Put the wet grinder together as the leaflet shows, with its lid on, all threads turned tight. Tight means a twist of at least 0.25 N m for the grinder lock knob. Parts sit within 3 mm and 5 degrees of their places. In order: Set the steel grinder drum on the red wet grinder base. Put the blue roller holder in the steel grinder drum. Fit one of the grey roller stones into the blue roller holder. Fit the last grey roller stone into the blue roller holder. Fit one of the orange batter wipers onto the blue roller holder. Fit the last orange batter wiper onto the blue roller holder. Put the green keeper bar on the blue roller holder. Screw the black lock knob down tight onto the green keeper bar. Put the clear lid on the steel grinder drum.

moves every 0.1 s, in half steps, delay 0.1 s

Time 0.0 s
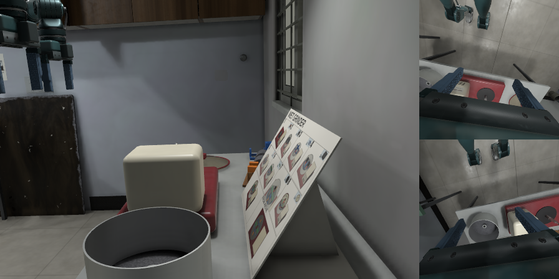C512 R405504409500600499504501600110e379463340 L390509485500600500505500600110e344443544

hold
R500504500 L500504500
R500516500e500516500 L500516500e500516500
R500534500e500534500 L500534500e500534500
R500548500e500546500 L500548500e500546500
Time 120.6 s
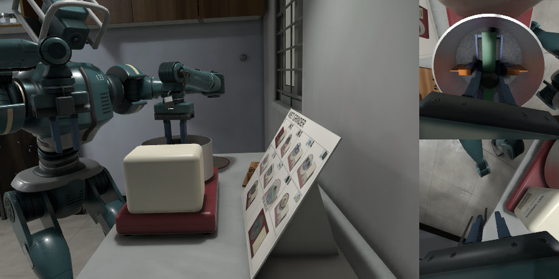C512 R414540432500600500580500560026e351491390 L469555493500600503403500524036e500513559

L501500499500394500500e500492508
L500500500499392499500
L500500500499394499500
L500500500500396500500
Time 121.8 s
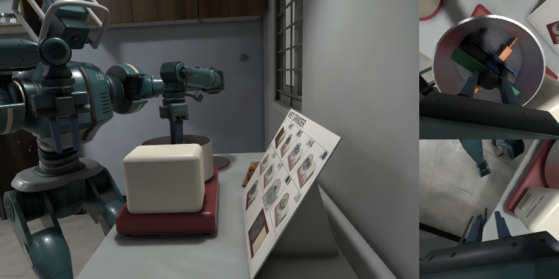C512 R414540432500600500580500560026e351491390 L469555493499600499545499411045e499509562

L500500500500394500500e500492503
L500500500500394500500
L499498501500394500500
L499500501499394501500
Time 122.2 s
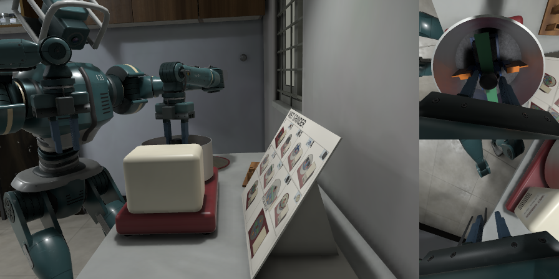C512 R414540432500600500580500560026e351491390 L470555493501600499594499467045e499508563

L500500500499394501500e499492499
L500500500501394501500
L499500499501394501500
L500500500500408500460
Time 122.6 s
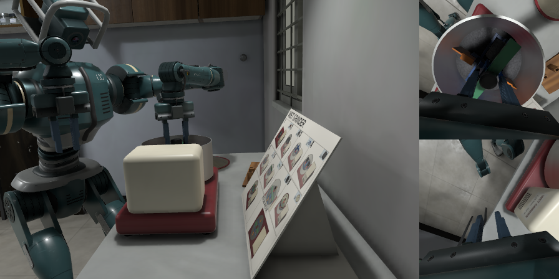C512 R414540432500600500580500560026e351491390 L469555493501600499591499542045e499507562

L500500500500478500460e500492503
L500500500500554500460
L501500501500596500464
L501500501500604500500
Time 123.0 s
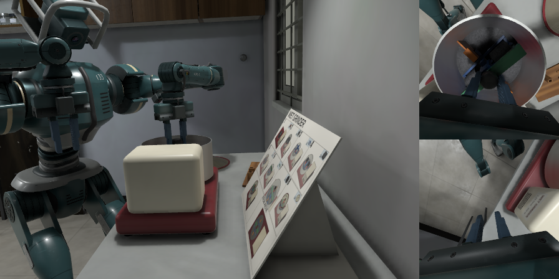C512 R414540432500600500580500560026e351491390 L469555493501600499590499543035e499506562

L501500501500606500500
L501500501500604500500e500506503
L503500503500606500500
L503500503500604500500
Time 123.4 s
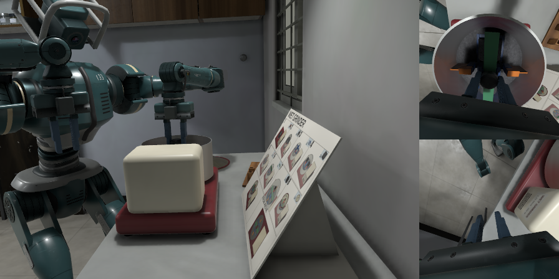C512 R414540432500600500580500560026e351491390 L469555493500600499595500469035e499508562

L503500503500606500500e500504503
L504500501500604500500
L504500501500604500500
L504500501500604500500
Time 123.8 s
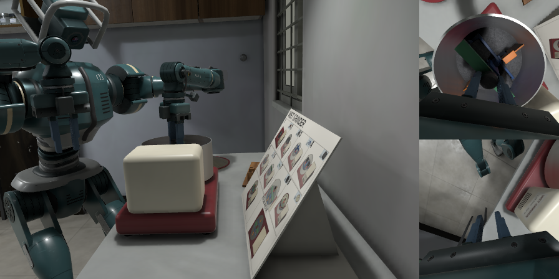C512 R414540432500600500580500560026e351491390 L469555493499600499548500412035e499509562

L503500500500604500500e501502501
L503500500500604500500
L503500500499606499500
L503500500499608499500
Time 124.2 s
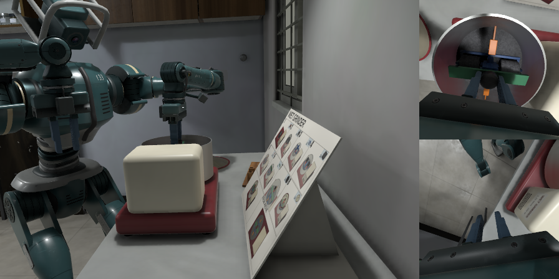C512 R414540432500600500580500560026e351491390 L469555493498600501476500403035e499510561

L501500499500606500500e501504496
L499500501500600500500
L499500501500566500500
L500500503500528500500
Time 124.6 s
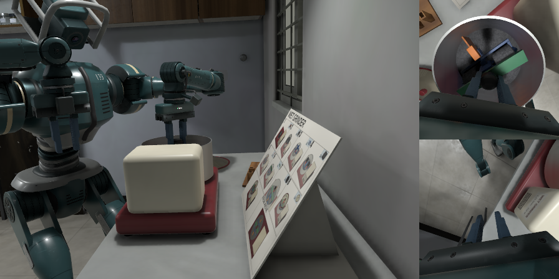C512 R414540432500600500580500560026e351491390 L469555493499600502419500441034e500511560

L501500501
hold
L501500501500510500500
L501500501500546500500
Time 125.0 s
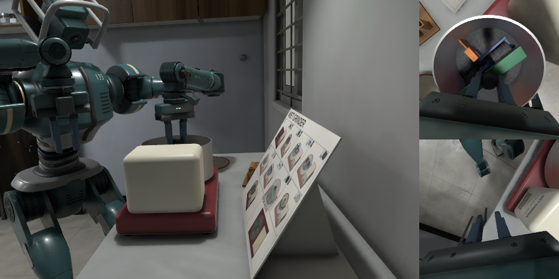C512 R414540432500600500580500560026e351491390 L469555493499600502416500445033e500512560

L501500501500578500500e500500500
L501500501500564500500
hold
L501500501500510500500
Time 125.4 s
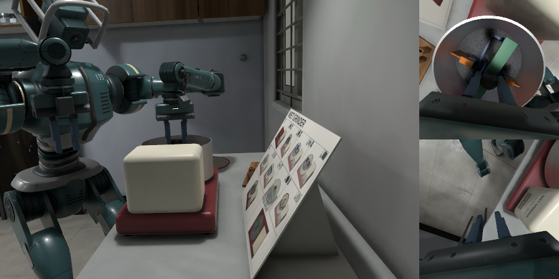C512 R414540432500600500580500560026e351491390 L469555493499600502402500479035e500512560

L501500501
L501500501500504500517
hold
hold
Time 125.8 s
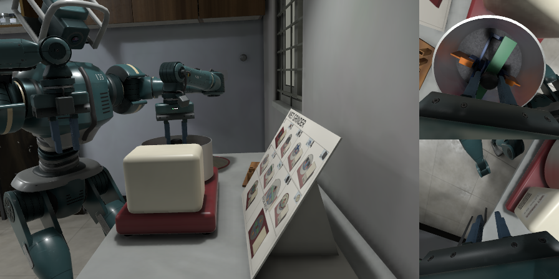C512 R414540432500600500580500560026e351491390 L469555493499600502402500481041e500512560

hold
hold
hold
L500486500
L499468501
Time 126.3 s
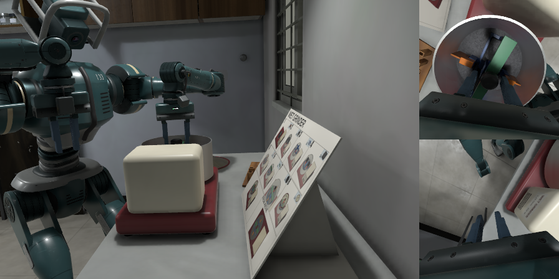C512 R414540432500600500580500560026e351491390 L469555493499600502402500482052e500512560

L502438507500498500500
L505424518500494500500
L517444550500482500500
L526484582500472500500
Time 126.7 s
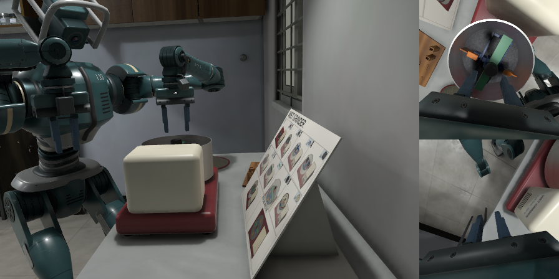C512 R414540432500600500580500560026e351491390 L470542495499600501402500479052e499507561

L533512601500466500500e473510623
L533522604500464500497e460512633
L533526601500464500500e448516625
L534526603500464500500e435516621
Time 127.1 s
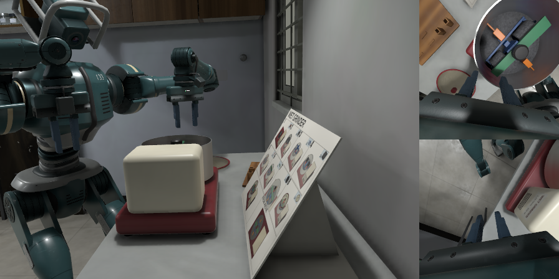C512 R414540432500600500580500560026e351491390 L477544516499600501411499455049e494508584

L533532601501464499500
L529540600501466499500
L526548598500466500500
L521550597500468500500
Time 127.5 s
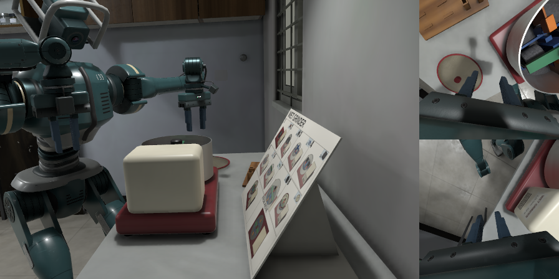C512 R414540432500600500580500560026e351491390 L484552537499600501425500434049e479511608

L514550598500468500500
L509550599499468499500e390496563
L503550599500466497500
L500550596501468499500
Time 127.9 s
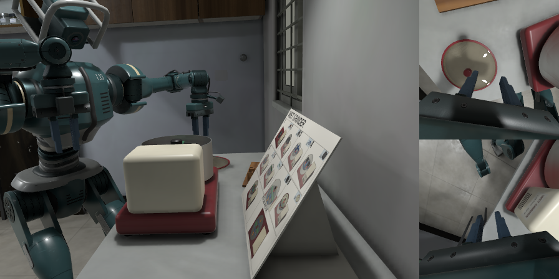C512 R414540432500600500580500560026e351491390 L487563558500600500442500418049e456510625

L498552589500472500500
L500550575500476500500
L500542548500484500500
L500532518
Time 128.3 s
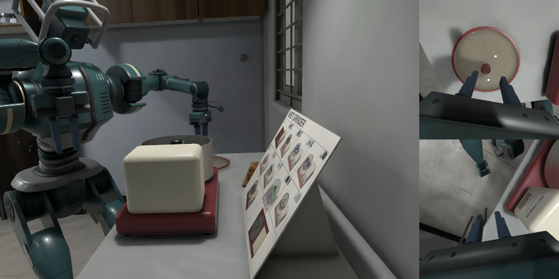C512 R414540432500600500580500560026e351491390 L486573576500600500459500409049e437508631

L500520503501498499500
L500510500
hold
L501500499
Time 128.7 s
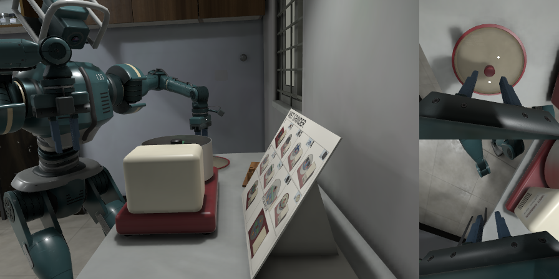C512 R414540432500600500580500560026e351491390 L486577577500600500461501408049e436507631

hold
hold
hold
L500512500e503506500
L501524499e504508501
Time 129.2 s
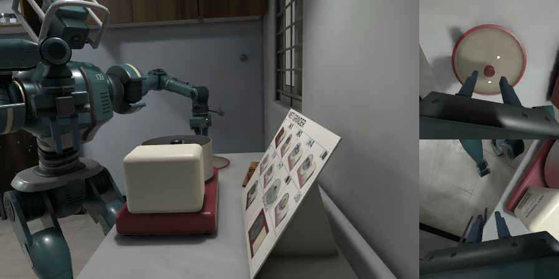C512 R414540432500600500580500560026e351491390 L486577577500600501461501408049e436507631

L501538499499500501500
L501546499
L501542499
L500530500
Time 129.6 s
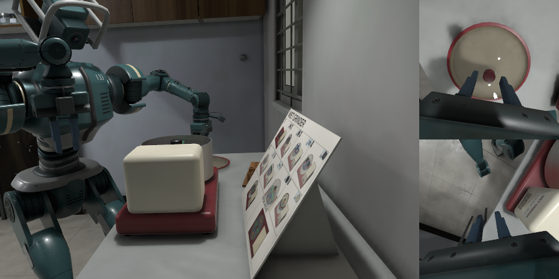C512 R414540432500600500580500560026e351491390 L487584577500600500461500408049e439508631

L500516500
hold
hold
L500500500499500499464
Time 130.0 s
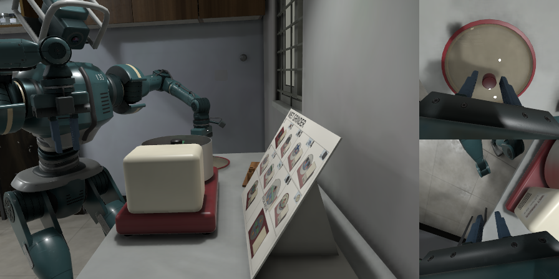C512 R414540432500600500580500560026e351491390 L487588577500600500461500408049e440507630

hold
L500500500500500500500
hold
L500500500
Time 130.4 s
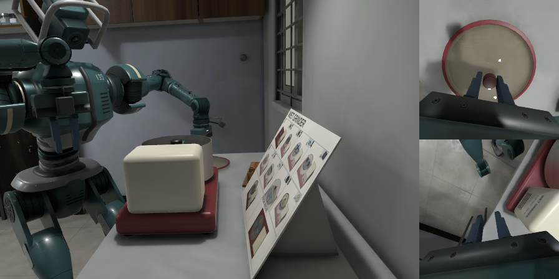C512 R414540432500600500580500560026e351491390 L487588577500600500461500408028e440507630

hold
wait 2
L500486500
L500470500
L500442497e479504505
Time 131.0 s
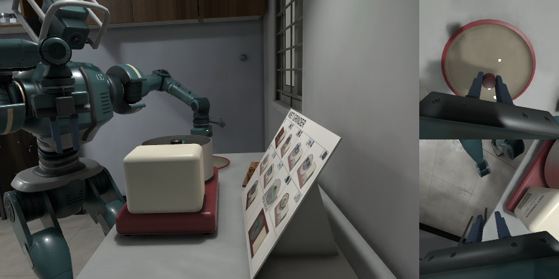C512 R414540432500600500580500560026e351491390 L487587577500600500461500408027e440507630

L500420492e485506502
L500408476e504508498
Re499496501 L500408457e529508494
L499412441e556512485
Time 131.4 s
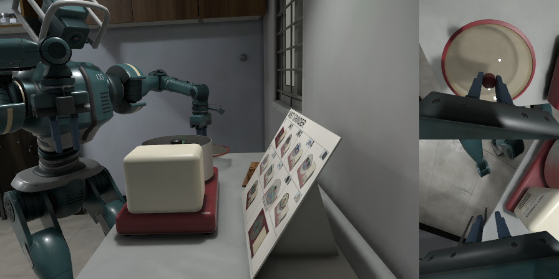C512 R414540432500600500580500561026e351491390 L487572574500600500461500408027e437508631

L499420432
L500420428
L499424426
L496428424
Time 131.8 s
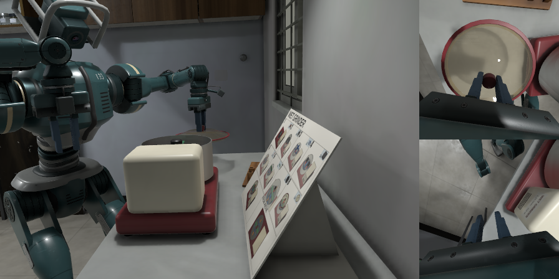C512 R414540432500600500580500560026e351490390 L487554561500600500461500408027e451510627

L492438418
L486456407
L481474401
L474486397
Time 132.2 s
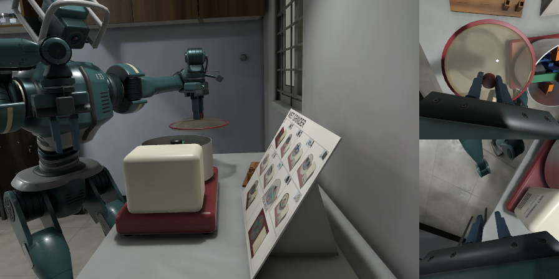C512 R414540432500600500580500560026e351490390 L485542543500600500461500408027e472510614

L470488398
L467488399
L467488399e560486387
L467490399e546474391
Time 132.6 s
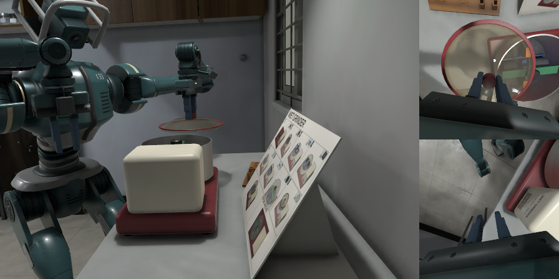C512 R414540432500600500580500560026e351490390 L479539522500600499461500408027e490509592

L467488399e533462390
L467490404e524468395
L471496415e513472410
L483506444e504478445
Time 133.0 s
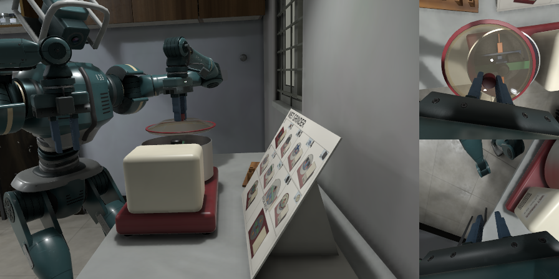C512 R414540432500600500580500560026e351490390 L472537501500600499461500408027e498503568

L494516476e500490484
L500514494e500498503
L500508500
hold
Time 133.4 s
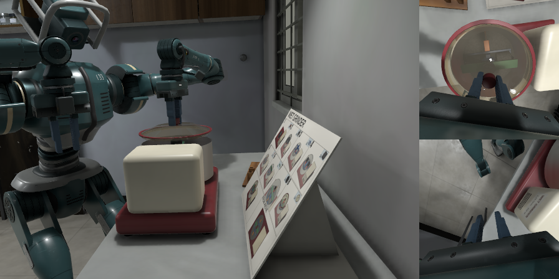C512 R414540432500600500580500561026e351490390 L469539493500600499461499408027e498500561

hold
L500500500
hold
L500500500
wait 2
L500506500
L500514500
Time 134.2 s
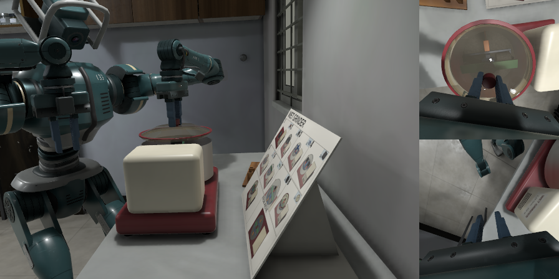C512 R414540432500600500580500560026e351490390 L469539493500600499461499408027e499500561

L500518500
L501518499
L501518499
L500518500
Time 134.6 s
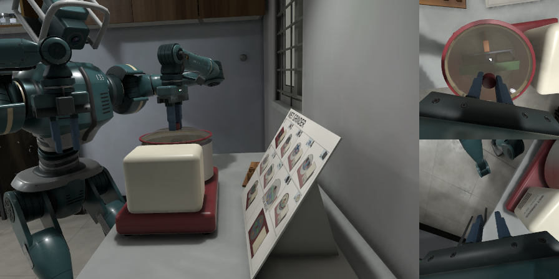C512 R414540432500600500580500560026e351491390 L469543493500600499461499408027e499502561

L500516500
L500512500
L500506500
hold
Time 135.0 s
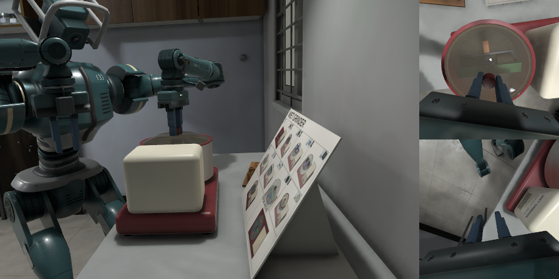C512 R414540432500600500580500560026e351491390 L469546493500600499461499408027e499504562

hold
L500502500500500500533
hold
hold
hold
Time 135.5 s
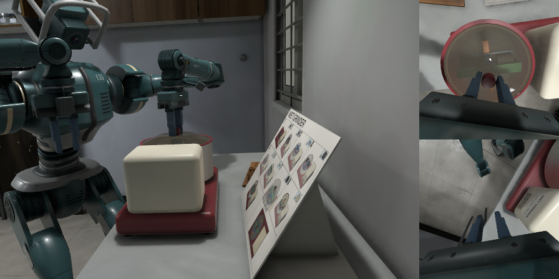C512 R414540432500600500580500560026e351490390 L469546493500600499461499408037e499504562

hold
hold
hold
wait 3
L501490501
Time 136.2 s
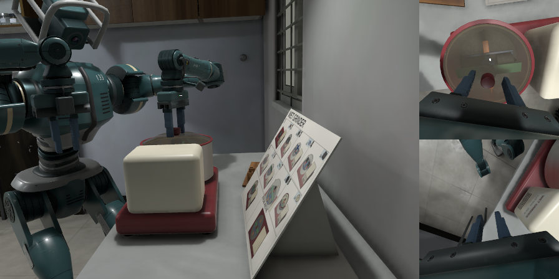C512 R414540432500600500580500560026e351491390 L469546493500600499461499408059e499504562

L500472503
L500444506
L502426515
L508428542
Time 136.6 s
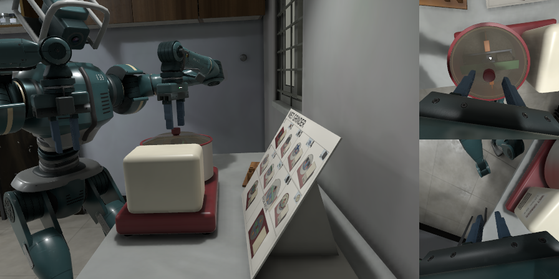C512 R414540432500600500580500560026e351491390 L470539494500600499461499408060e499501562

L511440569e486478567
L512454583
L512468580
L509480562
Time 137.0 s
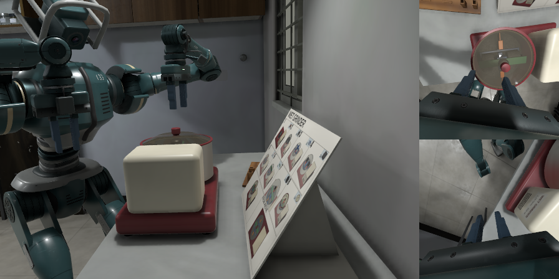C512 R414540432500600500580500561026e351491390 L472527508500600498461499408060e496497573

L508488539
L504494520501502501500
hold
hold
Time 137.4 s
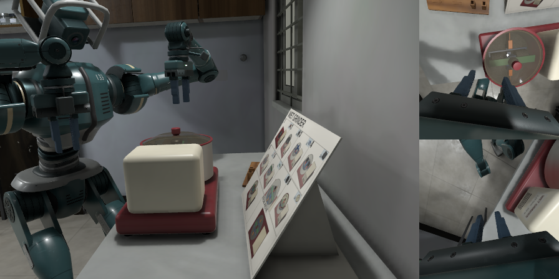C512 R414540432500600500580500560026e351491390 L473524515500600499461499408060e493498583

hold
hold
hold
hold
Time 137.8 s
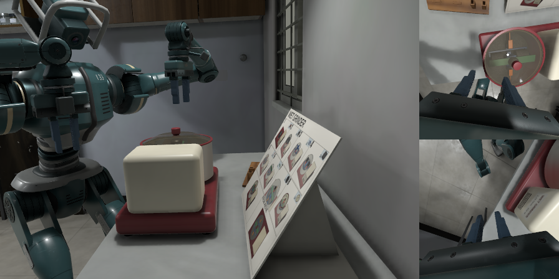C512 R414540432500600500580500560026e351491390 L473524515500600499460499408060e493498582

hold
hold
hold
hold
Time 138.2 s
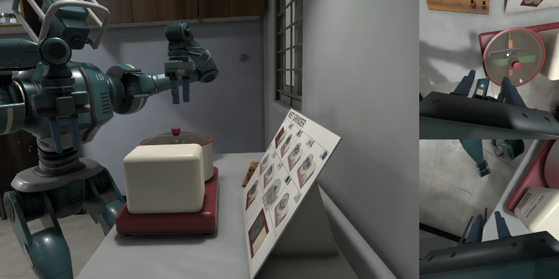C512 R414540432500600500580500560026e351490390 L473524515500600499461499408060e493498582

done
